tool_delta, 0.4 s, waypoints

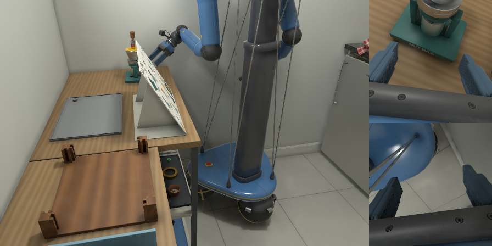R 427 792 1716, -5 100 9, 19 -8 98, 94. L -179 480 1582, -72 62 -31, -40 0 92, 94. Base. Camera 1420, -1 49 87, 100 2 0

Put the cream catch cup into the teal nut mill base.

done
